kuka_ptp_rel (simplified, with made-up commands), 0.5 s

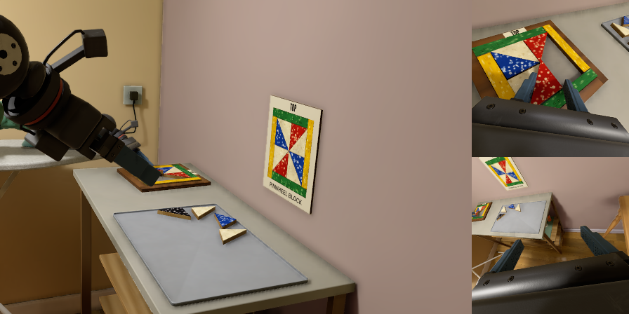R joints -6 75 65 124 -76 93 17, 466 -567 373, 74 32 -60, 31 -94 -12, 110. L joints 100 78 -102 99 -63 39 -33, 824 517 42, 60 -51 -61, -65 -76 0, 52. Torso joints 473. Base. Camera 311 -1188 540, 44 87 -24, 90 -44 7

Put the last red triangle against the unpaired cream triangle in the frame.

L: PTP_REL {A1 -0.67, A2 0.19, A3 0.05, A4 -0.06, A5 0.30, A6 -0.42, A7 -0.73}
L: GRIP(41.9)
